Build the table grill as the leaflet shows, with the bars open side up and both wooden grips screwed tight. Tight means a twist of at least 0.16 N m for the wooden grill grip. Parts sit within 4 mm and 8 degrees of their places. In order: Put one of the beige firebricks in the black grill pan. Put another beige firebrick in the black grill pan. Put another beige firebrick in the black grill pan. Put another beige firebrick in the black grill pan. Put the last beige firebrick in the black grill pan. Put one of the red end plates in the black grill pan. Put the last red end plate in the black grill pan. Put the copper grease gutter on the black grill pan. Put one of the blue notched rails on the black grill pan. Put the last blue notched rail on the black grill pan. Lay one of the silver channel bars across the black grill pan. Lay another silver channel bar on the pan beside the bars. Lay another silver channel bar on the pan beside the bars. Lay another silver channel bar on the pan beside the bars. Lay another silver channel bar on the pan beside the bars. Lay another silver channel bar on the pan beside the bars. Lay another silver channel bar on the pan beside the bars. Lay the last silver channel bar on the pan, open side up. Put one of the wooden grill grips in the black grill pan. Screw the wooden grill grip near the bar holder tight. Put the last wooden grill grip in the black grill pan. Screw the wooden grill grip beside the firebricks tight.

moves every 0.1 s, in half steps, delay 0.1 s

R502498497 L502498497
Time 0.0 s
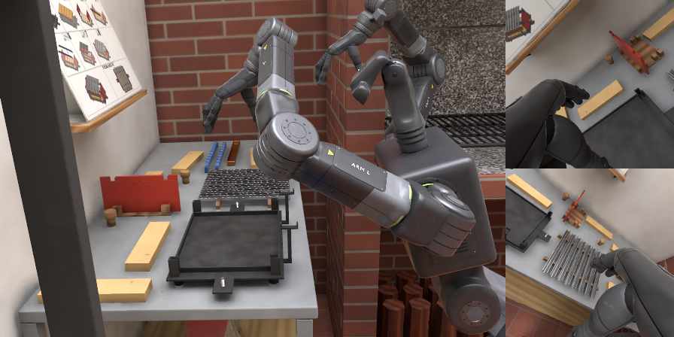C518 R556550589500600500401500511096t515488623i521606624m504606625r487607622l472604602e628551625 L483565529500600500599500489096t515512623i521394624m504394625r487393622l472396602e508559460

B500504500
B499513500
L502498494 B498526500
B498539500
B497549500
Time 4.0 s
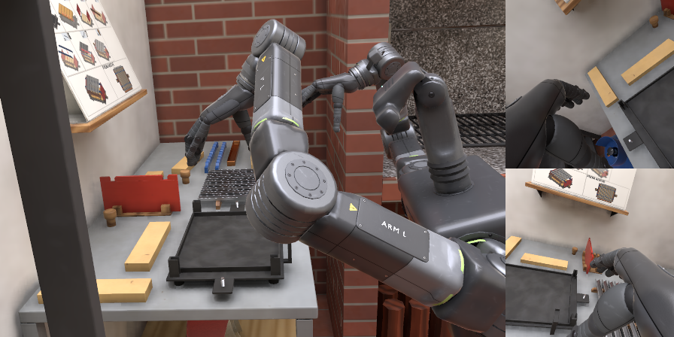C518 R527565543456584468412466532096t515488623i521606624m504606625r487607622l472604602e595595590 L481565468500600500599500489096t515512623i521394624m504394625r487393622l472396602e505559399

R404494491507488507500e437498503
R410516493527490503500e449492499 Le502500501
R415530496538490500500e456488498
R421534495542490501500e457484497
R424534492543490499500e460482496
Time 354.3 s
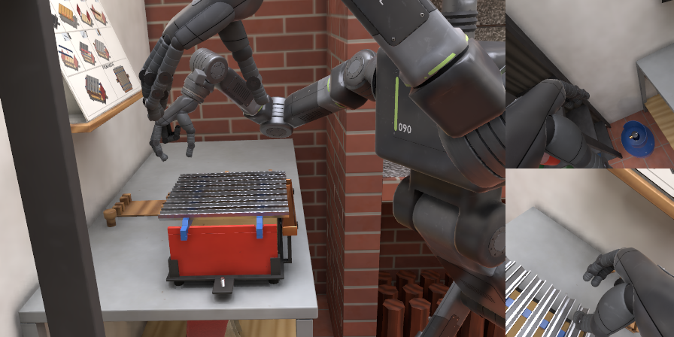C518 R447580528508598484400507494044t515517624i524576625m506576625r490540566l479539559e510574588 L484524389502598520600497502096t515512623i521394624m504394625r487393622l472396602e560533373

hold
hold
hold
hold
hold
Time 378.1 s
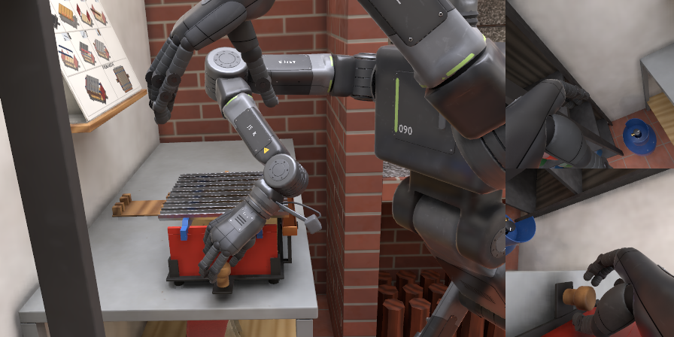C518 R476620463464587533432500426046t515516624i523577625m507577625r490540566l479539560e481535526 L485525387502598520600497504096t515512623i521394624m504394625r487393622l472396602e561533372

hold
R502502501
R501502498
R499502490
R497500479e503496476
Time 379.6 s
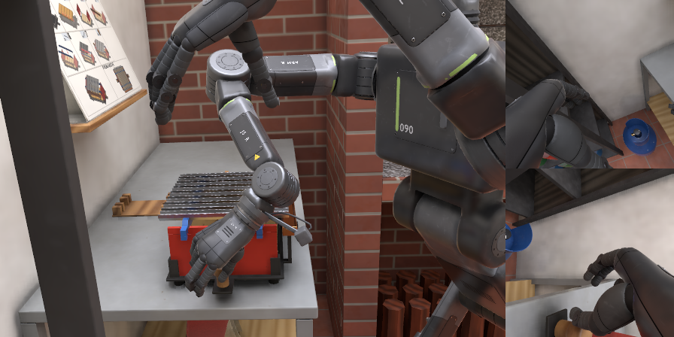C518 R469621453464587533432500427041t518522624i523577625m507577625r490540566l479539560e482535519 L485525387502598520600497504096t515512623i521394624m504394625r487393622l472396602e561532372

R494500539t493497500
R508502540t494491501
R523502535t497486502e498498518
R533502526t501482502e501500503
R539504510t504481502e501502491
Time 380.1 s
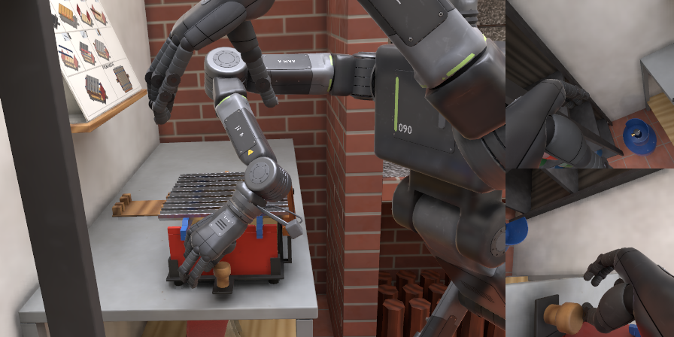C518 R467620460464587533432500426032t507530622i523577625m507577625r490540566l479539560e481534526 L485525387502598520600497504096t515512623i521394624m504394625r487393622l472396602e561533372

R540504497t508484502
R533502481t512491501
R520498472t508499501
R506498468t506503500
R494498472t503505500
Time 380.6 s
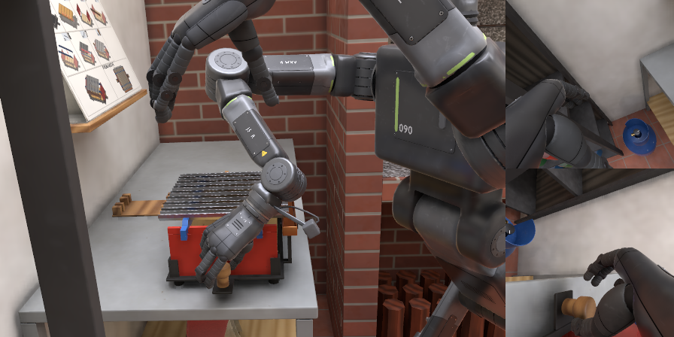C518 R475621458464587533433500426054t516508625i523577625m507577625r490540566l479539560e481535520 L485525387502598520600497504096t515512623i521394624m504394625r487393622l472396602e561533372

R482498479t501507500
R475498487t499507500
R469498497t497509500
R466496509t494510500e498494515
R468498525t492509500e497490524
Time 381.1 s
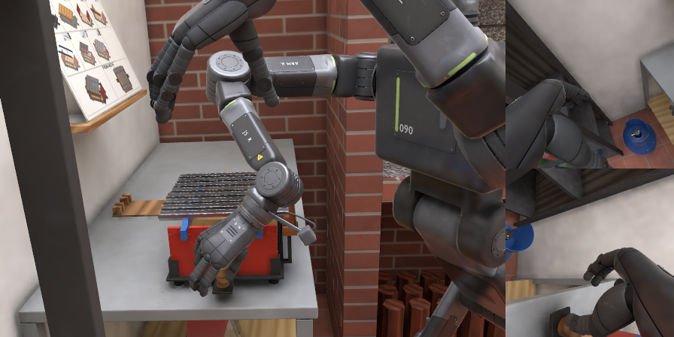C518 R472621453465588533432500426051t524511625i523577625m507577625r490540566l479539560e482536519 L485525387502598520600497504096t515512623i521394624m504394625r487393622l472396602e561533372

R476498534t490504500
R493500541t490499500
R506502544t488494500
R520504539t489487501
R533504530t494481501
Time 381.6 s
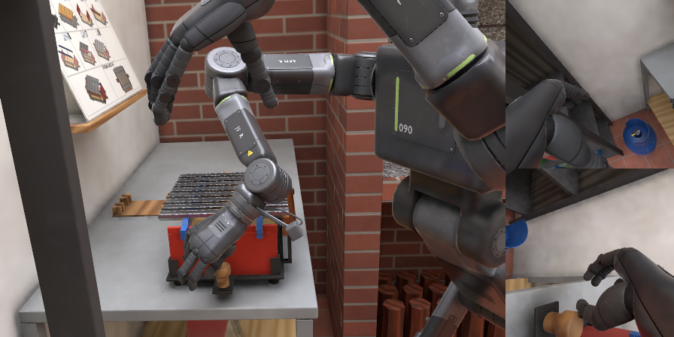C518 R467620458464587533432499427029t514533622i523577625m507577625r490540566l479539560e481534524 L485525387502598520600497504096t515512623i521394624m504394625r487393622l472396602e561532372

R538504515t500479502
R539504498t504482501
R532502483t508489501
R520498472t508497501e504502467
R505498470t508501501e505496465
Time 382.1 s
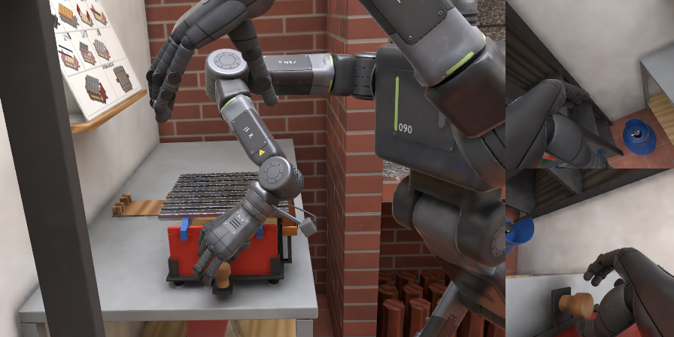C518 R474621460464587533432500426053t509509624i523577625m507577625r490540566l479539560e481536524 L485524388502598520600497504096t515512623i521394624m504394625r487393622l472396602e561532372

R494498472t506504501e504500474
R483498478t504507500e502502485
R475498487t501510500
R469498500t498511500
R466496509t495513499
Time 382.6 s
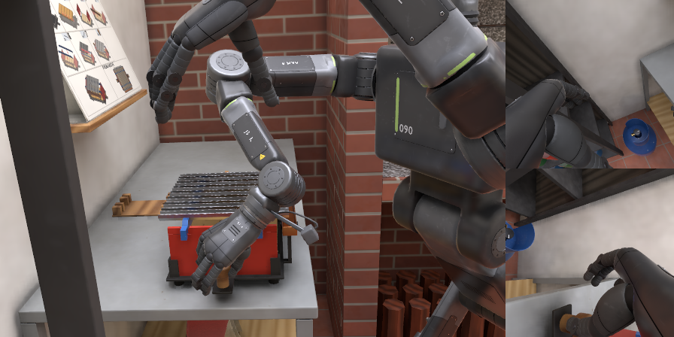C518 R473621453465587533432500426055t521507625i523577625m507577625r490540566l479539560e482536518 L485525387502598520600497504096t515512623i521394624m504394625r487393622l472396602e561533372

R467498522t493512499
R474500533t488508499
R493500541t490501500
R507500542t489495501
R520502539t491488502
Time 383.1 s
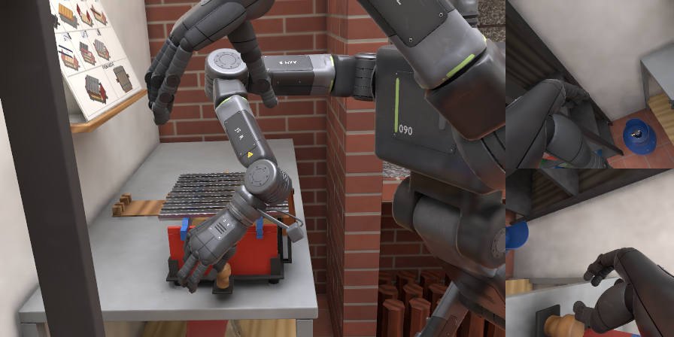C518 R467620457464587533432499427030t516532622i523577625m507577625r490540566l479539560e481535525 L484525387502598520600497504096t515512623i521394624m504394625r487393622l472396602e561533372

R531504529t496483502e499498509
R540506518t501481502
R542504508t505483502
R537502505t509490501
R524498508t507498501
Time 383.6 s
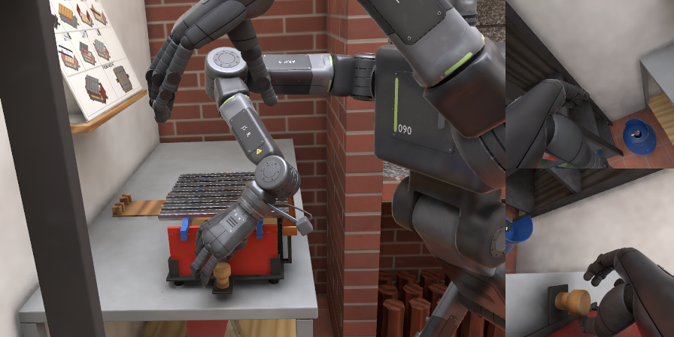C518 R474621462464587533433500426050t509512624i523577625m507577625r490540566l479539560e481535525 L485524388502598520600497504096t515512623i521394624m504394625r487393622l472396602e561533372

Rt505504500
Rt502506500
R502500504
hold
hold
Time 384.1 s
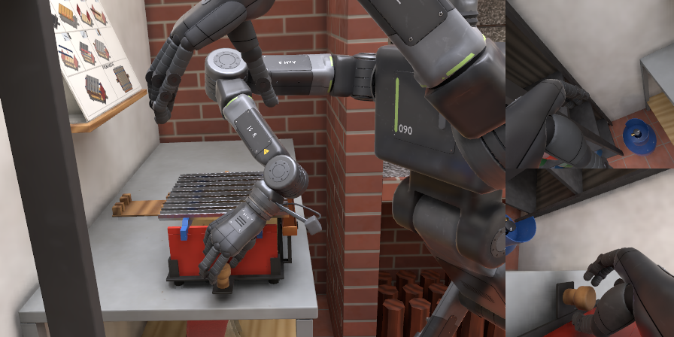C518 R476621463464587533432500426046t515516624i523577625m507577625r490540566l479539560e481535526 L485525387502598520600497504096t515512623i521394624m504394625r487393622l472396602e561533372

Rt500501500
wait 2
R500500500
R499500490
R497500479
R497498475
R497498475
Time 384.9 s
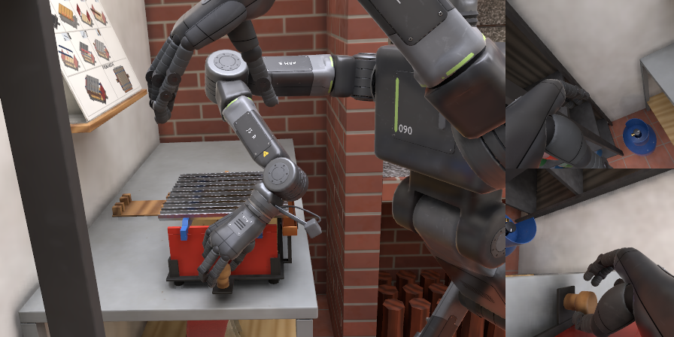C518 R475621460464587533432500426047t515515624i523577625m507577625r490540566l479539560e481536524 L485525387502598520600497504096t515512623i521394624m504394625r487393622l472396602e561533372

R495498473
R490498470t501507500e505500473
R481496474t501510500e503498483
R471496482t500512499e502498494
R464498496t497513499e500498504
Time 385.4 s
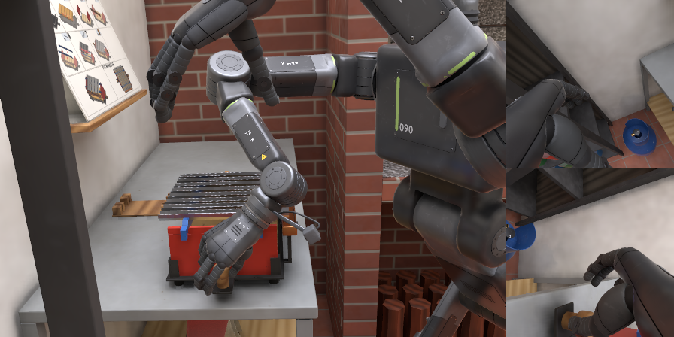C518 R474621454465587533432501426054t519508625i523577625m507577625r490540566l479539560e482536519 L485524387502598520600497504096t515512623i521394624m504394625r487393622l472396602e561532372

R462500512499500502500t494515499
R467498526t491510499
R481500533t494503499
R494498539t494497500
R508500540t494491501
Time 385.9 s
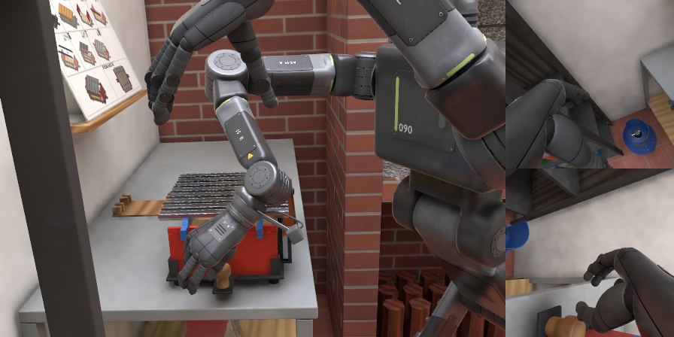C518 R467621456464587533432500427031t516531622i523577625m507577625r490540566l479539560e481535522 L485525387502598520600497504096t515512623i521394624m504394625r487393622l472396602e561532372

R521502534t496486502
R533504526t500482503
R539504513t504480503e501500491
R540504497t508482502
R533502481t512489501
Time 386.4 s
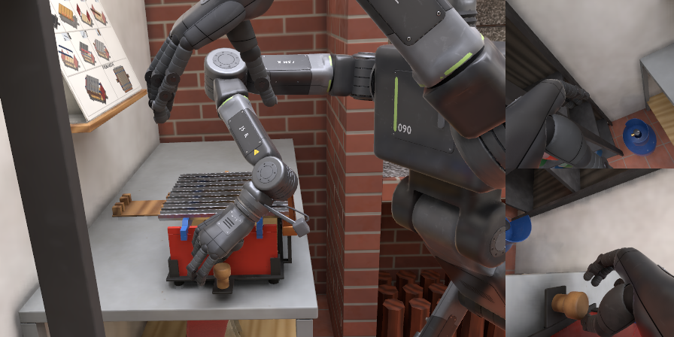C518 R472621462464587533432500426048t506515624i523577625m507577625r490540566l479539560e481535526 L484525388502598519600497504096t515512623i521394624m504394625r487393622l472396602e561533372

R520498472t508498500
R506498468t505503500
R495498471t503506500
R483498478t501507500
R474498486t499508500
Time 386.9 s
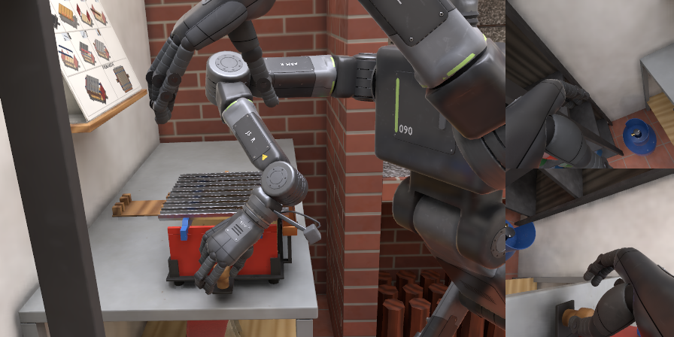C518 R474622454464587533432500427052t520510624i523577625m507577625r490540566l479539560e482536519 L485525387502598520600497504096t515512623i521394624m504394625r487393622l472396602e561533372

R467496493t497509500
R462496504t493510500
R457498527t491508500e496490528
R465500551t492503500
R494498565t493498500
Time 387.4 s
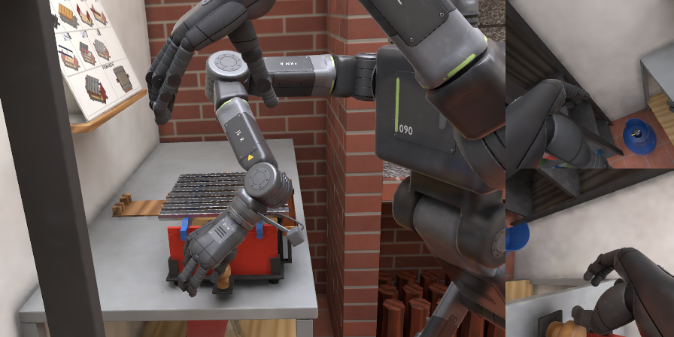C518 R466621454464587533432500427038t518524624i523577625m507577625r490540566l479539560e481536521 L485525387502598520600497504096t515512623i521394624m504394625r487393622l472396602e561533372

R532502562t496494500
R560500536t499492500
R567500507t502493501e501504484
R549498493t503496500
Rt503499500
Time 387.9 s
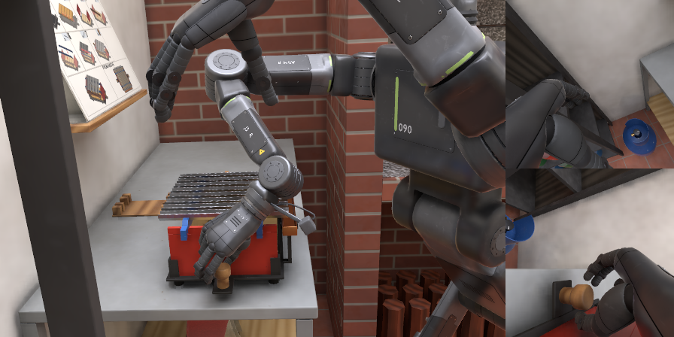C518 R475621463464587533432500426046t513516624i523577625m507577625r490540566l479539560e481536526 L485524388502598520600497504096t515512623i521394624m504394625r487393622l472396602e561532372

hold
hold
hold
hold
hold
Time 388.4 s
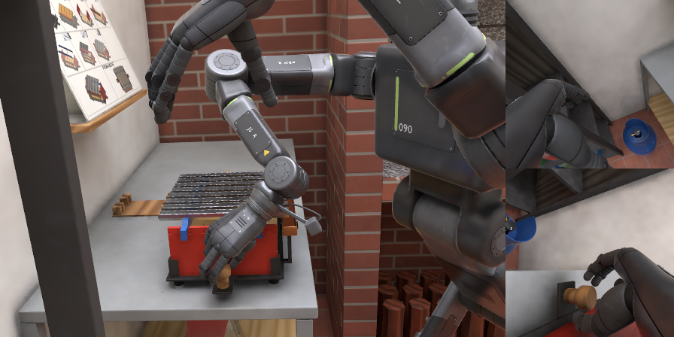C518 R476621463464587533432500426046t515516624i523577625m507577625r490540566l479539560e481536526 L485525387502598520600497504096t515512623i521394624m504394625r487393622l472396602e561532372

hold
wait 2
Rt500503500i500498500m500497500
Rt500508500i500492500m500492500
Rt500512500i500489500m500488500
Rt500511500i500489500m500488500
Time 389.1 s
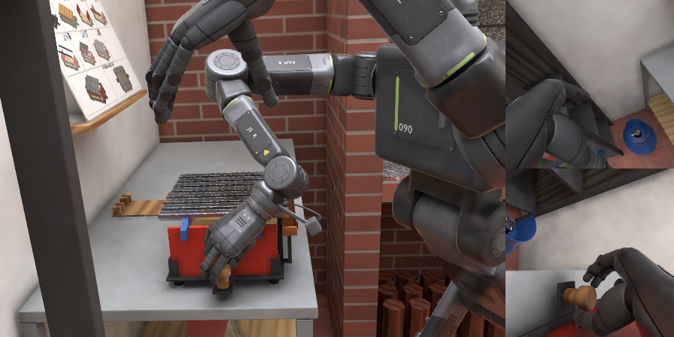C518 R476621463464587533432500426032t515523624i523570625m507569625r490540566l479539560e481536526 L485525387502598520600497504096t515512623i521394624m504394625r487393622l472396602e561532372

Rt500498500i500491500m500495500
Rt501501499i500501500m500498499
Rt501514497i499497499m499493497r500500499l500500499
Rt503528492i499491497m499489495r500500497l500500497
Rt504534488i498486495m499485493
Rm499484493r500500497l501501497
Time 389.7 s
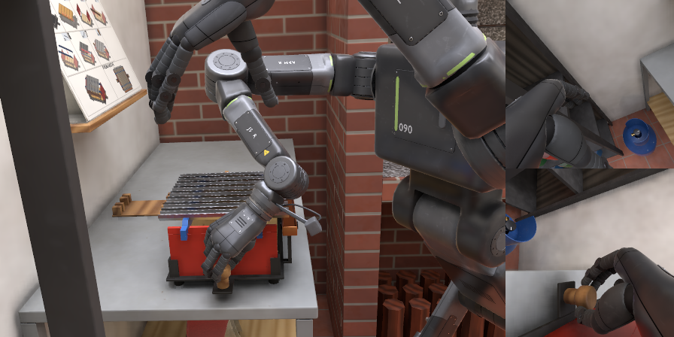C518 R476621463464587533432500426027t515525624i524566625m506566626r490540565l479539558e481536526 L485525387502598520600497504096t515512623i521394624m504394625r487393622l472396602e561532372

Rt503532488i498485495m499483493r500500497
Rl501501498
Rm500483493r500500497l500500498
hold
Rr500501497l500500498
hold
R500498500500510500500
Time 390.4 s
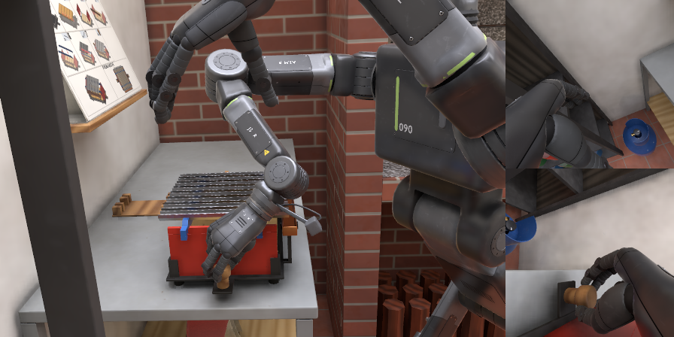C518 R476621463464587533432500426025t514525624i524566625m506566625r490540558l479540553e481536526 L485525387502598520600497504096t515512623i521394624m504394625r487393622l472396602e561532372

R498498499500528500500r500501498l500501498
R497498498500548500500
R495498497500562500500e508522446
R495498497500570500500t505533488r500502499
R496498500500572500500
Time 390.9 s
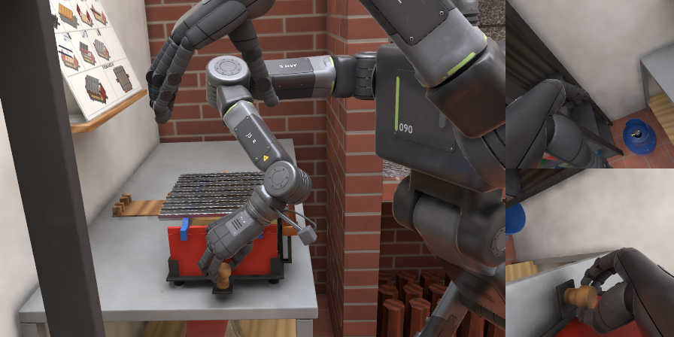C518 R476621463475588541415500448025t513525624i524565625m506566625r490541556l478541551e482539519 L485525387502598520600497504096t515512623i521394624m504394625r487393622l472396602e561532372

R496496500500574500500
R494496501502574501500e514528455
R495496504502572501500t510534488i497488497
R497496505502572501500e515522462
R497498508500574500500t512534487m499482492e514510464
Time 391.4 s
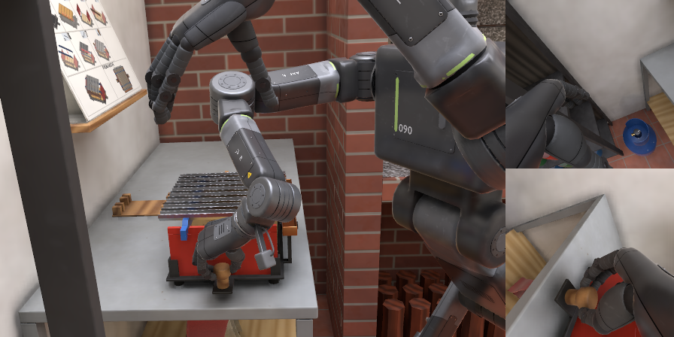C518 R475621462503588548400500506024t509525624i524563624m506567626r490543556l478541551e484546508 L485525387502598520600497504096t515512623i521394624m504394625r487393622l472396602e561532372

R497498512501574498500e514496464
R498498515503570499500t507529488m499478490e514494466
R503500518503560499500t500524490i498491496m499480492e510504476
R507500519503544499500e507506488
R512498519503524499500e503506495
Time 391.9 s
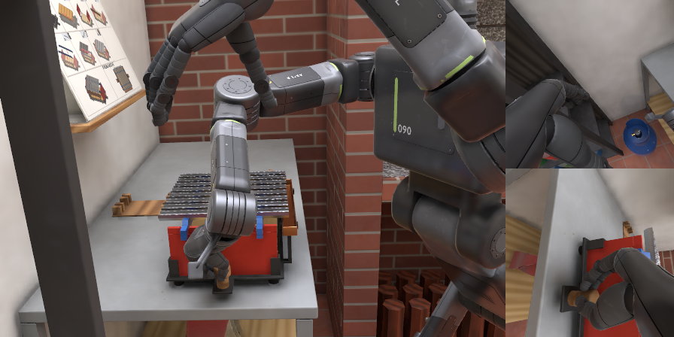C518 R473621461529588538420500560012t521536622i523558623m508568625r490543556l478541551e488546500 L484525386503598520600497504096t515512623i521394624m504394625r487393622l472396602e561532372

Re502502497
hold
hold
Rt498516494i499496498m498486495
Rt499505499i500499500m499495499
Rt500499500i500501500m500501500
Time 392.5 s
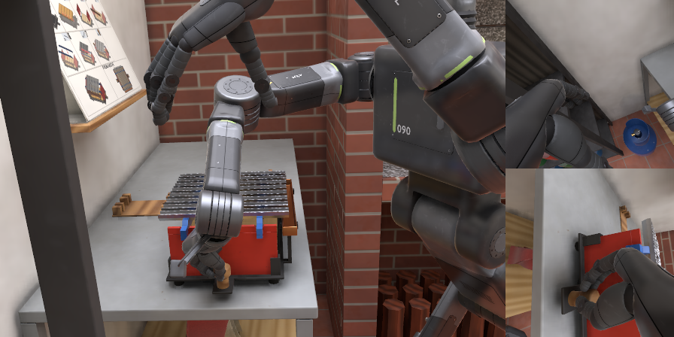C518 R473621461532588535426500567012t521536622i524558623m508568625r490543556l478541551e488546500 L484525387502598520600497504096t515512623i521394624m504394625r487393622l472396602e562533372

Rt499498500i499501500
Rt497498500i499500499m500501499
Rt495497500i499499499m500501499
Rt493492501i499503500m500505500r500499501l500499501
Rt490484502i500512501m499510500r500499502l501498503
